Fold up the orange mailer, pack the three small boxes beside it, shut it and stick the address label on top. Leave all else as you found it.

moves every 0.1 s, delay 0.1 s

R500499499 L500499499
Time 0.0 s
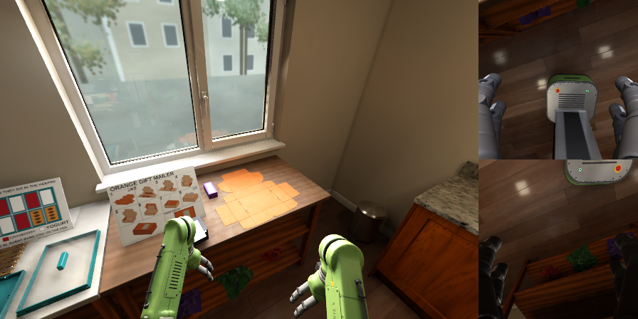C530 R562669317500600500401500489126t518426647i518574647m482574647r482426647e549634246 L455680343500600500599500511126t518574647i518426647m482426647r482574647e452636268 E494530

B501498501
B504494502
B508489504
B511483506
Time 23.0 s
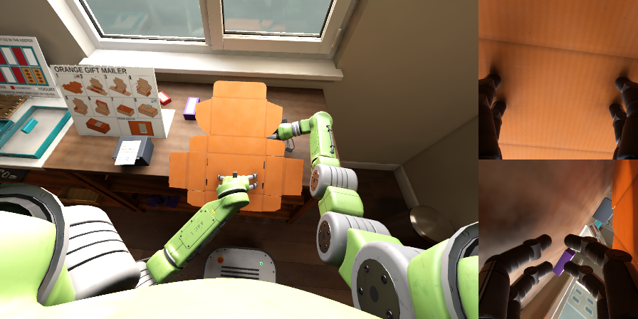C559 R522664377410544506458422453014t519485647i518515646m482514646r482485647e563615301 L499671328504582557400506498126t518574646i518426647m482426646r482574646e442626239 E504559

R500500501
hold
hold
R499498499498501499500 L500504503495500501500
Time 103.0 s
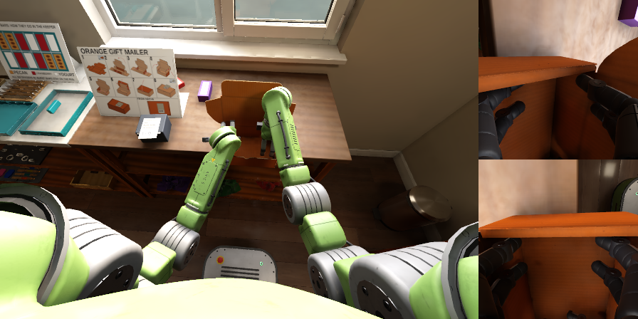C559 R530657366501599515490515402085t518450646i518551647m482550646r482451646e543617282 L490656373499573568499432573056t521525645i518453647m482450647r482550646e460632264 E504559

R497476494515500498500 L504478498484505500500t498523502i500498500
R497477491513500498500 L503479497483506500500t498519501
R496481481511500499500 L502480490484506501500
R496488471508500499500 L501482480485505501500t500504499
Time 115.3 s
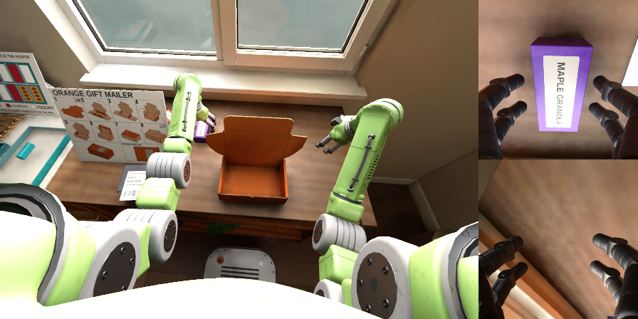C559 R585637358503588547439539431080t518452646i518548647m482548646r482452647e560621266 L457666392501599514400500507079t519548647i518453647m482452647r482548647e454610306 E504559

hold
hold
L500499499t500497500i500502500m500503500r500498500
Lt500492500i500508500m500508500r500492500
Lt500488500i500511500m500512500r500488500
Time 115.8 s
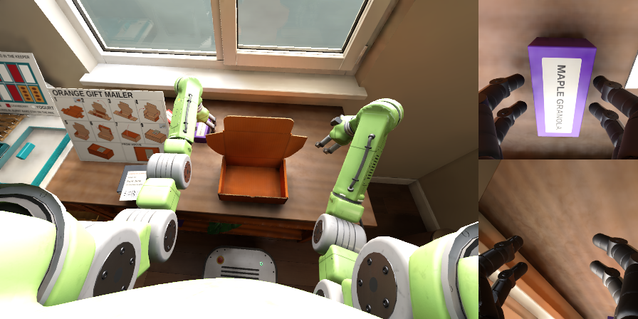C559 R585637358503588547439539431080t518452646i518548647m482548646r482452647e560621266 L457666392501599514400500507077t519547647i518453647m482454647r482547647e454610306 E504559

Lt500490500i500512500m500512500r500488500
Lt500490500i500511500m500511500r500489500
Lt500495499i500507499m500507499r500493499
Lt500491498i500513497m500513497r500486497
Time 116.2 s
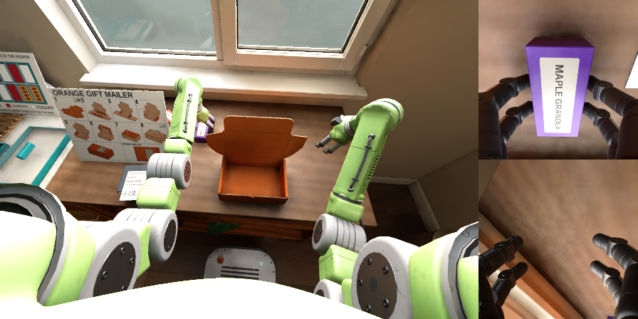C559 R585637358503588547439539431080t518452646i518548647m482548646r482452647e560621266 L457666392501599514400500507054t519535647i518465647m482466647r482535647e454610306 E504559

Lt500486497i500521495m500521495r500479495
Lt500486497i500520495
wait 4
L500498499
hold
hold
hold
L500485495
L500471490
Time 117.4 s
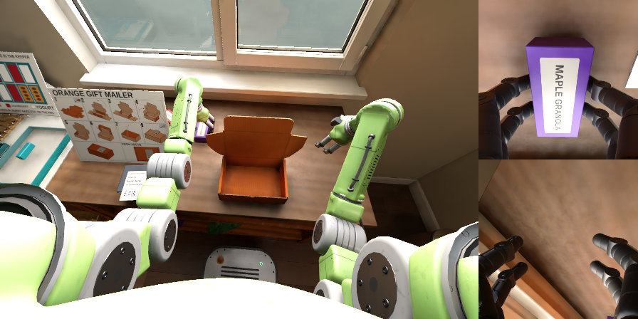C559 R585637357503588547439539431080t518452646i518548647m482548646r482452647e560621266 L457664391501599514400500507052t519534646i518466646m482466646r482534646e454610305 E504559

L498467481e499499489
L497470470e498505482
L495476461
L493481455
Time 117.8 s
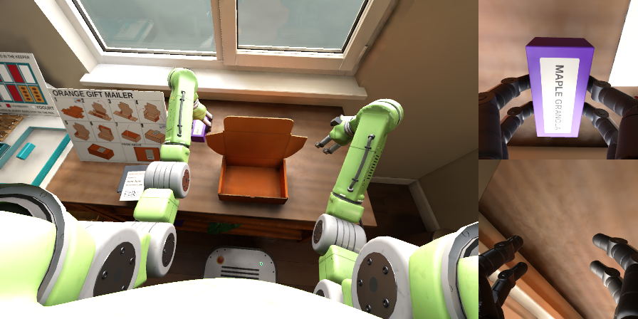C559 R585637358502588547439539431080t518452646i518548647m482548646r482452647e560621266 L456652380501599515400500507052t519534646i518466646m482466646r482534646e453612296 E504559

L490485452
L488487452
L487491451
L488493451
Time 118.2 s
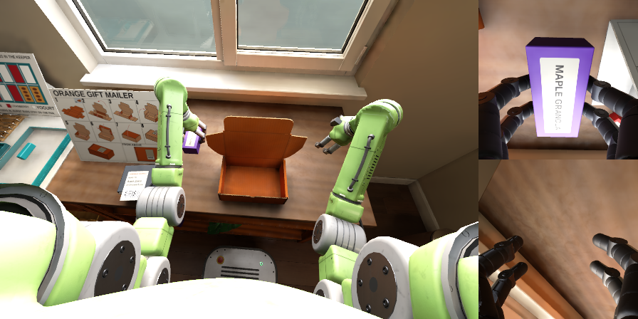C559 R585637358502588547439539431080t518452646i518548647m482548646r482452647e560621266 L452647360501599516400500507052t519534646i518466646m482466646r482534646e452615279 E504559

L492493450
L497494450
L505495451
L514495454e502499462
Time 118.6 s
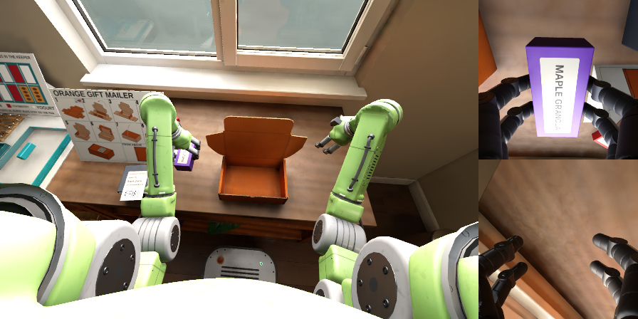C559 R585637358502588547439539431080t518452646i518548647m482548646r482452647e560621266 L451645339501599515400500507052t519534646i518466646m482466646r482534646e452615260 E504559

L528495464e502500472
L539496475e502500484
L546497485e502498496
L549498492e503497504
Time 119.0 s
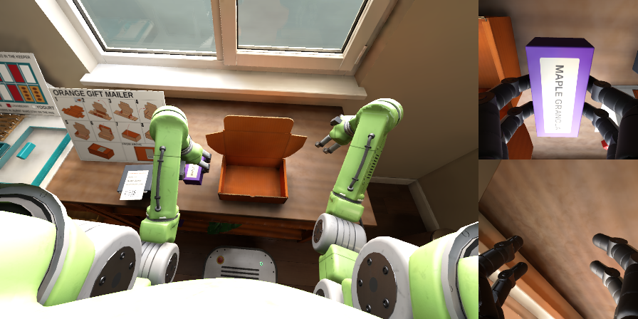C559 R585637358503588547439539431080t518452646i518548647m482548646r482452647e560621267 L466642328500599515400499507052t519534646i518466646m482466646r482534646e453615252 E504559

L550497495
L550497496e508496511
L550498497e511498516
L549499498e514498517
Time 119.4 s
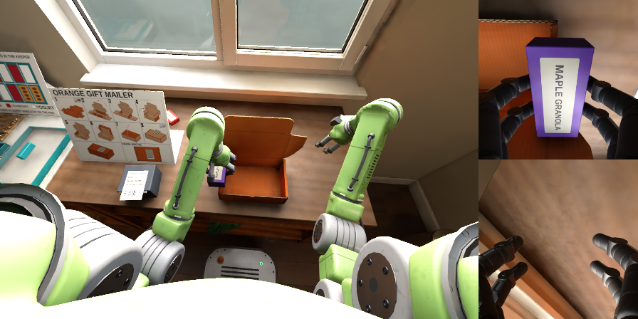C559 R585637358503588547439539431080t518452646i518548647m482548646r482452647e560621267 L487641327500599514400499507052t519534646i518466646m482466646r482534646e456614256 E504559

L544499499
L536499500
L521499499
L507499499
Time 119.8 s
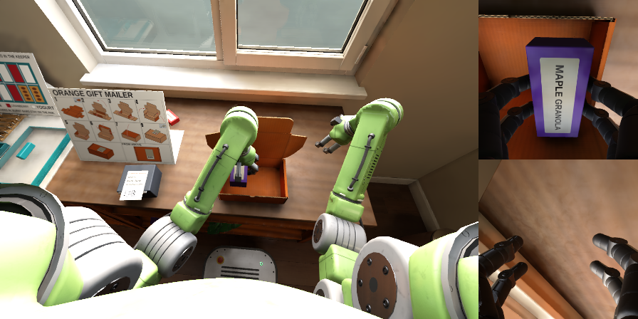C559 R585637358503588547439539431080t518452646i518548647m482548646r482452647e560621266 L502642327500599514400499507052t519534646i518466646m482466646r482534646e461612261 E504559

hold
hold
L499499498
hold
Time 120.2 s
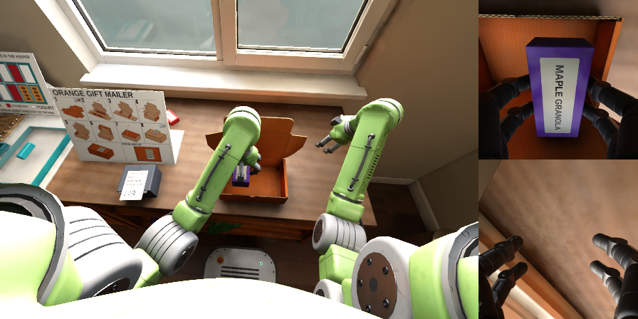C559 R585637358503588547439539431080t518452646i518548647m482548646r482452647e560621267 L503642327501599514400500507052t519534646i518466646m482466646r482534646e462612262 E504559

L500506499
L500518500
L500527500500499500500
L500532500
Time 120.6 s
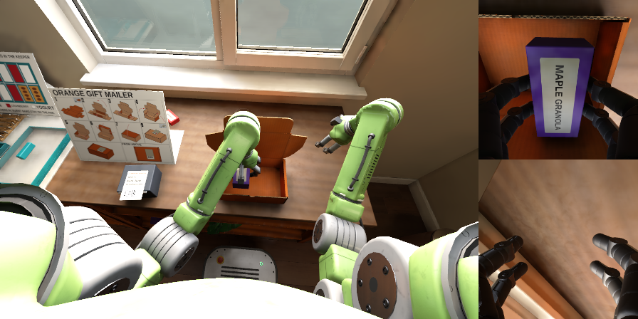C559 R585637358502588547439539431080t518452646i518548647m482548646r482452647e560621267 L503649327500599514400500507052t519534646i518466646m482466646r482534646e461617261 E504559

L501532500e497514494
Re500499500 L500528500e497512495
L500521499501499499500
L500514499
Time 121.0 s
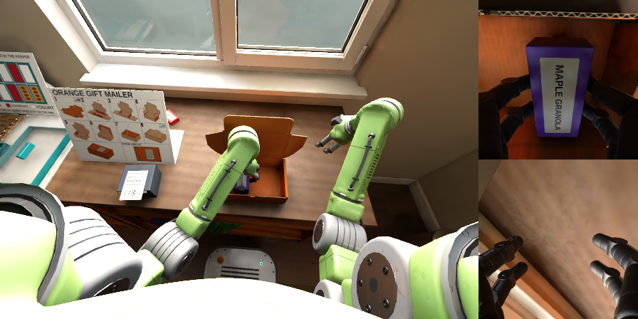C559 R585636358503588547439539431080t518452646i518548647m482548646r482452647e560620266 L503661328501599514400500506052t519534646i518466646m482466646r482534646e460622259 E504559

L499509499500500500500
L499508499
L499506499
hold
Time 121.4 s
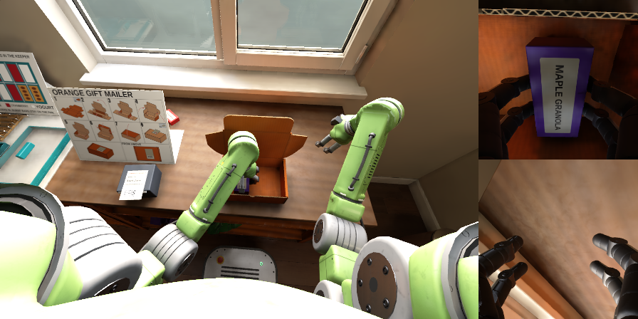C559 R585636358503588547439539431080t518452646i518548647m482548646r482452647e560620266 L503665328501599514400500506052t519534646i518466646m482466646r482534646e460624259 E504559

L500500499t500493498i500510498m500510498r500490498
Lt499500500i500501500m500501500r500499500
Lt500501500i500499500m500499500r500501500
Lt500501500i500499500m500499500r500501500
Lt500502500i500498500m500498500r500502500
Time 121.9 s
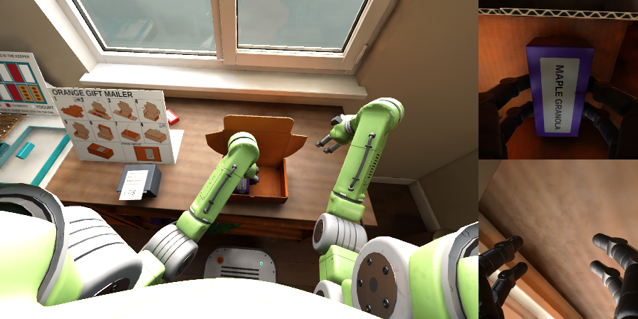C559 R585636358502588547439539431080t518452646i518548647m482548646r482452647e560620266 L503665328501599514400500506056t518536647i518464647m482464647r482536647e460624259 E504559

Lt500502500i500498500m500498500r500502500
Lt500504500i500495500m500495500r500504500
Li500496500m500496500
Lt500502500r500502500
L499500499
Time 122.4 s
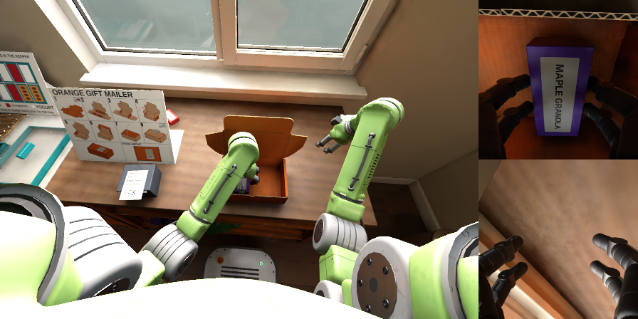C559 R585636358502588547439539431080t518452646i518548647m482548646r482452647e560620266 L503665328501599514400500506065t518540647i518460647m482460647r482540647e460624259 E504559

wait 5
L499500499
hold
hold
hold
L499485499
L499470499
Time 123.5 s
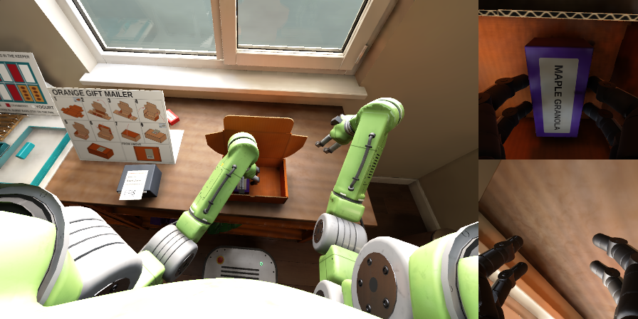C559 R585636358502588547439539431080t518452646i518548647m482548646r482452647e560620266 L503663328501599514400500506065t518540647i518460647m482460647r482540647e460623259 E504559

L497461499502500500500
L492461499503500500500
L476473500504500500500
L459488502503500500500
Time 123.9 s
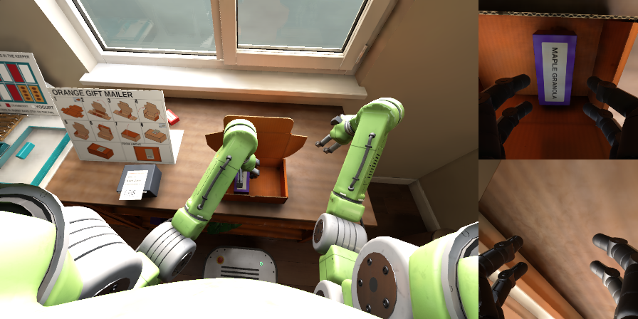C559 R585636358502588547439539431080t518452646i518548647m482548646r482452647e560620266 L498648328501598518400500506065t518540647i518460647m482460647r482540647e458617258 E504559

L451496504503500500500
L449499504503500500500
L449500504
L449501504501500501500
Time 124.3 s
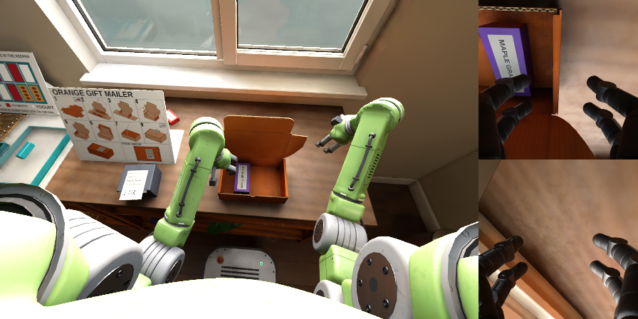C559 R585636358502588547439539431080t518452646i518548647m482548646r482452647e560620267 L477647330503598522400501506065t518540647i518460647m482460647r482540647e453619251 E504559

L449500505
L449500507
L452500514
L459500523
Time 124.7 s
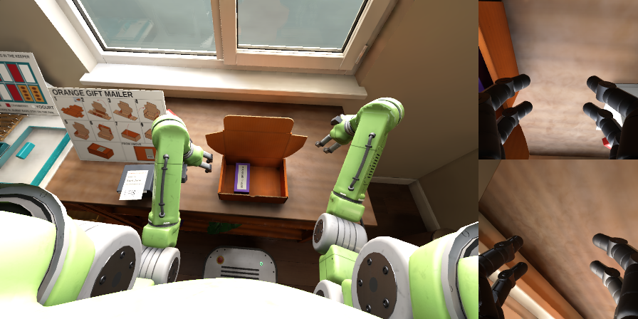C559 R585636358502588547439539431080t518452646i518548647m482548646r482452647e560620267 L456647334502597522400501506065t518540647i518460647m482460647r482540647e452620251 E504559

L473499535500499501500
L487499545
L497498549501497500500
L503498550503494499500
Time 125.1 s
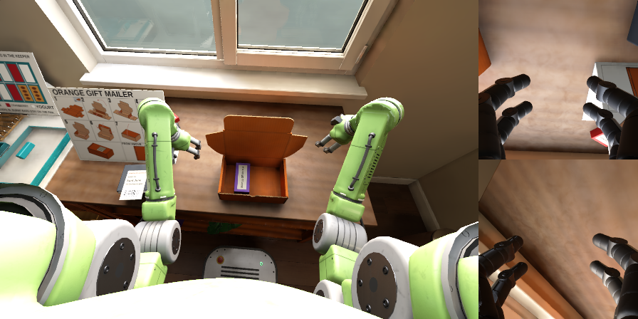C559 R585636358503588547439539431080t518452646i518548647m482548646r482452647e560620266 L449647352502598521400501504065t518540647i518460647m482460647r482540647e451618268 E504559

L509497549505490498500
L511497547508487497500
L508498544509485498500
L504499540509484500500t500503500i500497500m500497500r500503500
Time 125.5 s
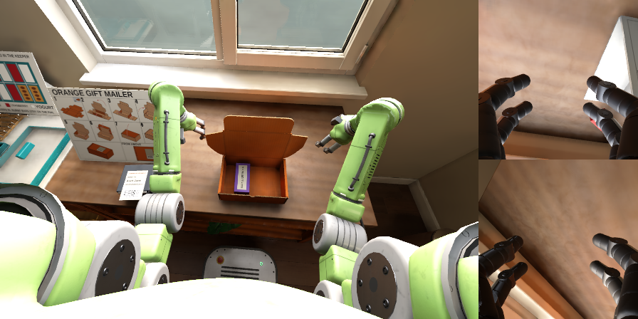C559 R585636358503588547439539431080t518452646i518548647m482548646r482452647e560620266 L452646372501596529401505486065t518540647i518460647m482460647r482540647e452616283 E504559

L497500535509483502500m500496500r500504500
L492502530508483505500t500503500i500497500m500497500
L487502525507484507500
L484502522507484508500
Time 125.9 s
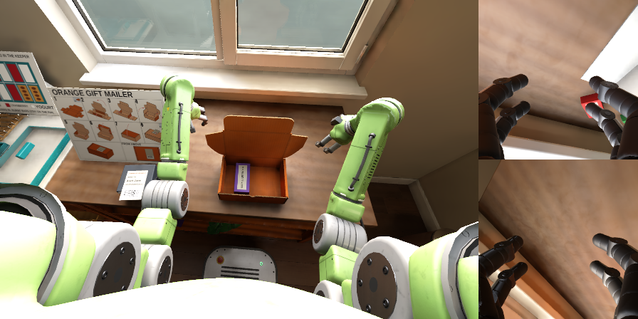C559 R585636358503588547439539431080t518452646i518548647m482548646r482452647e560620266 L448647386487592537407501463071t518544647i518457647m482457647r482544647e454616290 E504559

L483503520506484508500
L482503519506485508500
L482503519506485509500
L482504520506484509500
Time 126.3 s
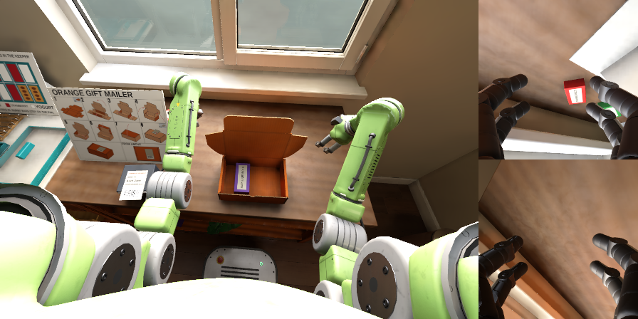C559 R585636358503588547439539431080t518452646i518548647m482548646r482452647e560620266 L440648395467586538418494443071t518544647i518456647m482457647r482544647e455615296 E504559

L482504520506484509500
L482503520506485509500
L482503520506485509500
L482503520506485509500
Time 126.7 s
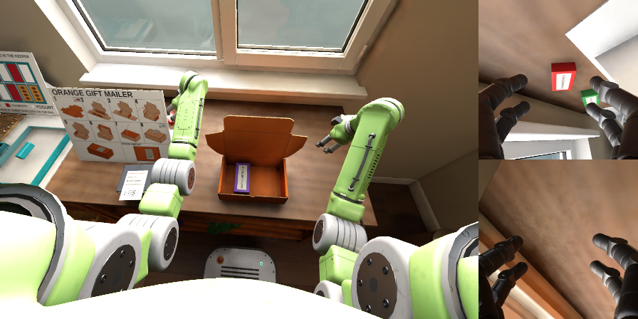C559 R585636358503588547439539431080t518452646i518548647m482548646r482452647e560620266 L431650403448578534435490425071t518544647i518456647m482457647r482544647e457611305 E504559

L482503520506485509500
L483502518505486508500
L490501511503491505500
hold
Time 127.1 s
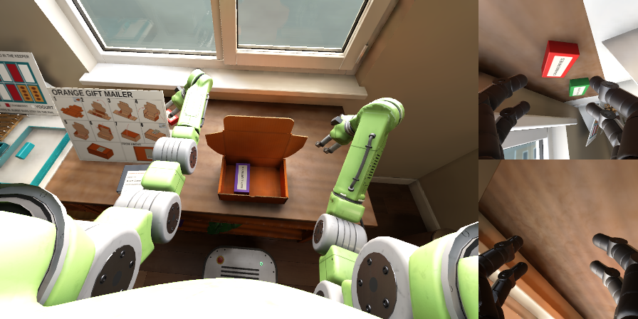C559 R585636357503588547439539431080t518452646i518548647m482548646r482452647e560620265 L424651410434570527452488413071t518544647i518456647m482457647r482544647e458603316 E504559

hold
hold
hold
hold
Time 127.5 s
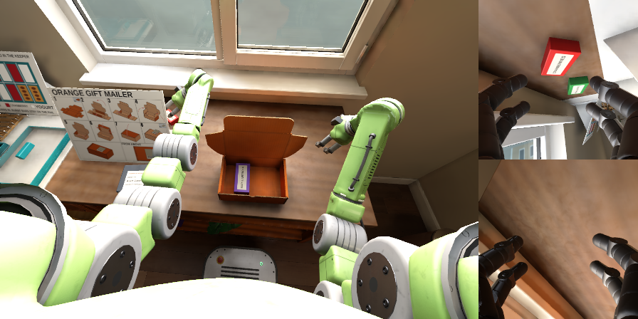C559 R585636358503588547439539431080t518452646i518548647m482548646r482452647e560620266 L424651410434570527452489413071t518544647i518456647m482457647r482544647e459603316 E504559

L491509502501501500500t500499500i500501500m500501500r500499500
L483519505
L480523506501501500500
L481520506501502499500
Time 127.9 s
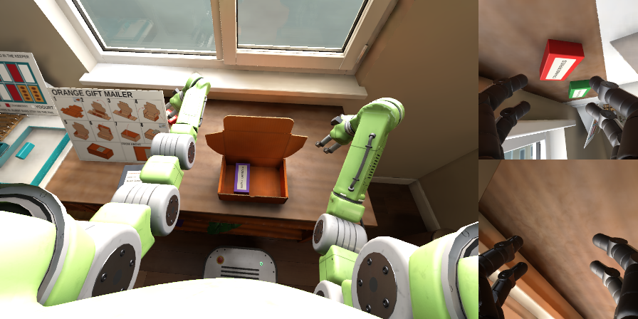C559 R585636358503588547439539431080t518452646i518548647m482548646r482452647e560620266 L419658413434570528452489413070t518543647i518457647m482457647r482543647e456603318 E504559

L484517504
L488512503
L490510503
L491509503
